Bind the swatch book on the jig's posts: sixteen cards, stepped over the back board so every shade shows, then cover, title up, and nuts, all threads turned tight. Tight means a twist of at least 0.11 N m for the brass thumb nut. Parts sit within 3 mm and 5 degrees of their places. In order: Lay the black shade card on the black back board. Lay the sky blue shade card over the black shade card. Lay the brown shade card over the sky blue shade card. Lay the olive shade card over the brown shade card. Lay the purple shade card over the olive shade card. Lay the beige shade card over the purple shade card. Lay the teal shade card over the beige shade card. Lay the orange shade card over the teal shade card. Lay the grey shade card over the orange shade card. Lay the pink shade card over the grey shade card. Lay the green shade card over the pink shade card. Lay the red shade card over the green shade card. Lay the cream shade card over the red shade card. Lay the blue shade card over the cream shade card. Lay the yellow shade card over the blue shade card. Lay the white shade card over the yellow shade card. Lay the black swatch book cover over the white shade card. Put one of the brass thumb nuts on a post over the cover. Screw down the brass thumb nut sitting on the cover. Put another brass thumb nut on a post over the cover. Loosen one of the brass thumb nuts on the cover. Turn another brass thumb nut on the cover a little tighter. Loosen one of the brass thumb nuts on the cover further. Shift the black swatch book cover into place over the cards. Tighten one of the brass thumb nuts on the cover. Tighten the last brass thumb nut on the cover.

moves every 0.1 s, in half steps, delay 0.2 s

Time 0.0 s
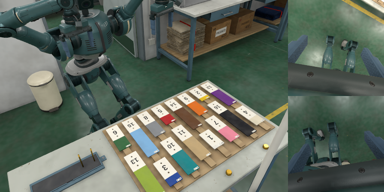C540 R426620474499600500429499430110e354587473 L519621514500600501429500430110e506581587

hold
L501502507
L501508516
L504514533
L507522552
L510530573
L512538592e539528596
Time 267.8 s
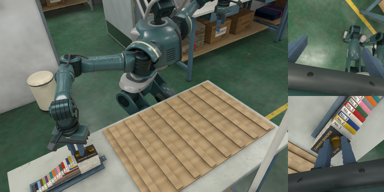C540 R435674375500600500400500509021e420625449 L610648579500600501454500411110e586627641

R500506500
R500506500
R500506500
hold
hold
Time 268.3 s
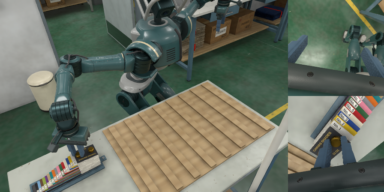C540 R434675375500600500400500509021e420625449 L610648579500600501454500411110e586627641

R502504501500548500500
R502504501498598499500e501496498
R500504500498618499500
R500504500498620499500
R500504500498620499500e502490501
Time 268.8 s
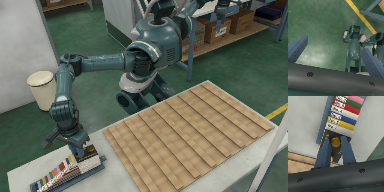C540 R434675375500600500414500551021e420624449 L610648579500600501454500411110e586627641

R500502500496622498500
R500502500496622498500
R500502500498616499500
R500502500498588499500
R500502500498558499500e501494503
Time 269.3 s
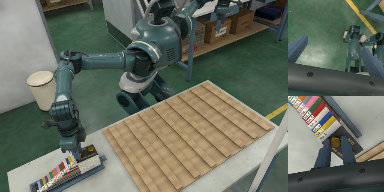C540 R435676375500600500507500600021e421621449 L610648579500600501454500411110e586627641

R500500500500498500500
hold
hold
hold
hold
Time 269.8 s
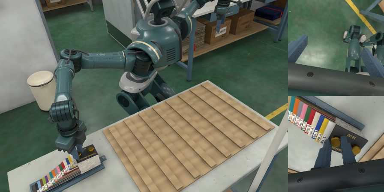C540 R435676375500600500529500596021e421619449 L610648579500600501454500411110e586627641

R500500500500520500500
R500500500500542500500
R500500500500552500500
R500500500500550500500
R500500500500532500500
hold
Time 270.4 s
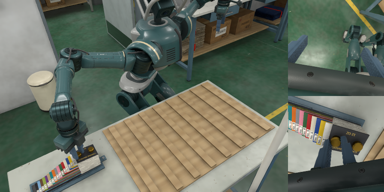C540 R435676375500600500551500586021e422617449 L610648579500600501454500411110e586627641

hold
R499500502500518500500
R499500502498532499500
R499500502500524500500
R500500500500510500500
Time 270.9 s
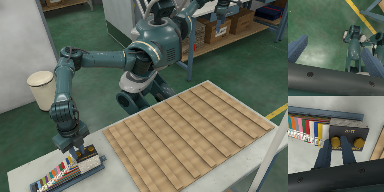C540 R435676375500600500568500573021e422616449 L610648579500600501454500411110e586627641

hold
hold
R500500500500518500500
R500500500500530500500
R499500502500524500500
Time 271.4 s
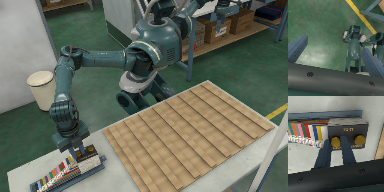C540 R435676375500600500574500567020e422615449 L610648579500600501454500411110e586627641

hold
hold
R500500500499542502500e499500502
R500500500497582501500
R500500500498598499500
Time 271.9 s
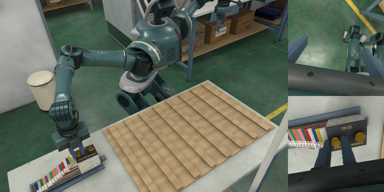C540 R435676375500600501583499556020e423615449 L610648579500600501454500411110e586627641

R499500502498598499500
R500500500498600499500
R500498500498594499500
R500498500499562502500
R500500500499524502500
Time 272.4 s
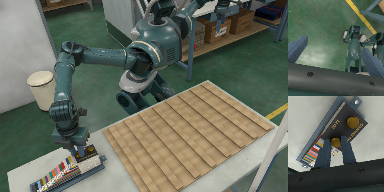C540 R434676375500600500598500478021e424610449 L610648579500600501454500411110e586627641

hold
hold
R500500500498542499500e502496501
R500498500498580499500
R500498500498598499500
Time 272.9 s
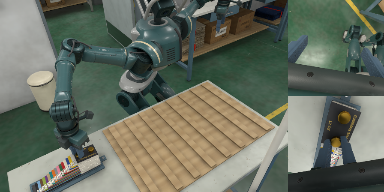C540 R434676375500600500587500450021e425608449 L610648579500600501454500411110e586627641

R498498499498602499500
R499500502498602499500e512478497
R499500502498594499500
R499500502500560500500
R499500502500522500500
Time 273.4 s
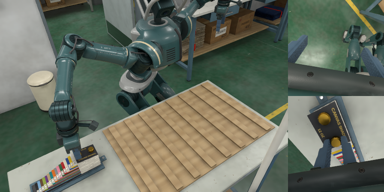C540 R434676375501600500517500401021e429602448 L610648579500600501454500411110e586627641

hold
hold
R500500500500542500500
R500500500500580500500
R499498502500598500500e520476494
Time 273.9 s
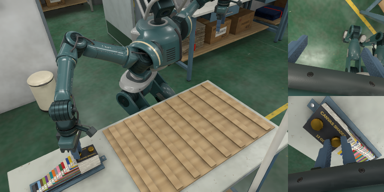C540 R434676375501600500497500400021e430600448 L610648579500600501454500411110e586627641

R499498502498600499500
R501498503498600499500
R502498501498594499500
R502498501498560499500
hold
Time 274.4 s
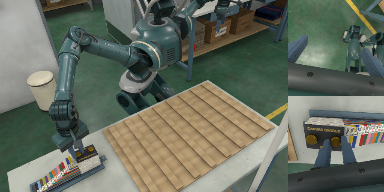C540 R434676375500600500421500439021e436593445 L610648579500600501454500411110e586627641

R500500500500504500500
hold
R500500500500500500510
R500500500500498500509
hold
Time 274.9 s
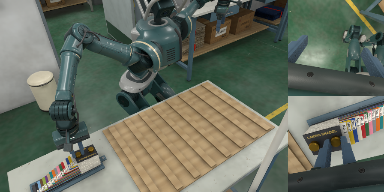C540 R434676375500600500411500454021e437592445 L610648579500600501454500411110e586627641

hold
R500500500500494500500e492506503
R500500500502454501500e482516507
R502500501502410501500
R500500500502388501500
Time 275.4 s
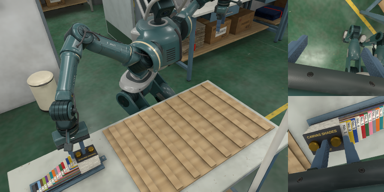C540 R434676375500600500414500449029e435594446 L610648579500600501454500411110e586627641

R500500500502386501500e472534509
R500500500502386501500
R500502500504384502500
R500502500504384502500e481532504
R500500500502386501500
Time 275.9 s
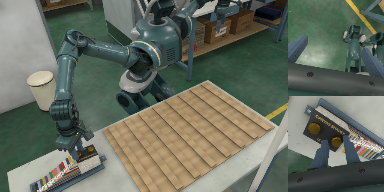C540 R434676375500600500487500401029e430600448 L610648579500600501454500411110e586627641

R500500500503386499500
R500500500502384501500e483530503
R500500500502384501500
R500500500502384501500
R500500500502386501500e489528500
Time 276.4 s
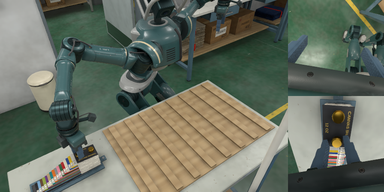C540 R434676375500600500587500450029e424610449 L610648579500600501454500411110e586627641

R502502501502386501500
R500502500502386501500
R500500500504384502500
R500500500504384502500e493526497
R500500500502384501500
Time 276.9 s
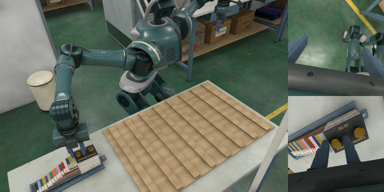C540 R434676375500600500586500551029e422615450 L610648579500600501454500411110e586627641

R500500500503386499500
R500500500503384499500
R500500500502384501500e496518500
R500500500502386501500
R500500500502384501500
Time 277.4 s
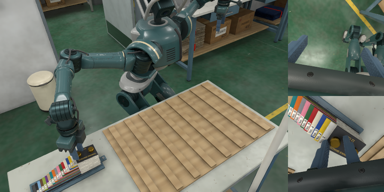C540 R434676375500600500497500600029e421621450 L610648579500600501454500411110e586627641

R500500500502384501500e496516498
R500500500502384501500
R500502500502392501500
R500502500502432501500
R500500500502474501471
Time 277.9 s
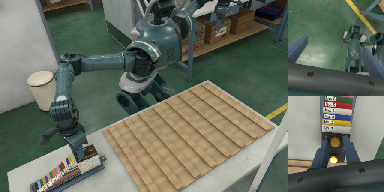C540 R434676375500600500412500547029e420624449 L610648579500600501454500411110e586627641

hold
hold
hold
R498500499500508500500
R498500499498548499500e500500500
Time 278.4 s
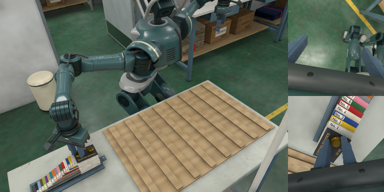C540 R434676375500600500404500528021e420624449 L610648579500600501454500411110e586627641

R498500499498594499500
R499500502498618499500e502490501
R499500502497620501500
R497500501497622501500
R497500501498622499500e503488499
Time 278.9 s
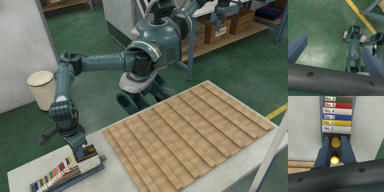C540 R434676375501600500433500574022e420623449 L610648579500600501454500411110e586627641

R499500502498622499500
R500500500498616499500
R499500502500590500500
R499500502500560500500
R501500503498544499500
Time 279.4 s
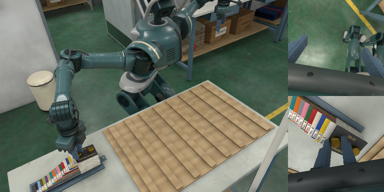C540 R434676375500600500534500594022e421619449 L610648579500600501454500411110e586627641

R502500501498540499500
R500500500500540500500e500500500
R500500500500542500500
R500500500500542500500
R499500502500542500500
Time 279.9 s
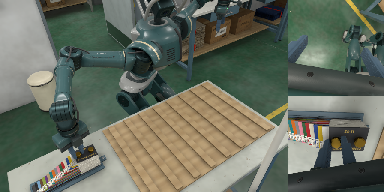C540 R434676375500600500573500568021e422617449 L610648579500600501454500411110e586627641

R500500500498540499500
R500500500498540499500
R500500500498540499500
R500498500500546500500
R500498500500574500500
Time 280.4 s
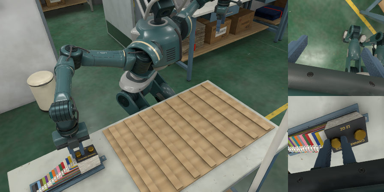C540 R434676375500600500592500540021e422615449 L610648579500600501454500411110e586627641

R500498500497598501500e507484499
R500500500497586501500
R498500499497558501500
R498500499500546500500
R497500501500542500500
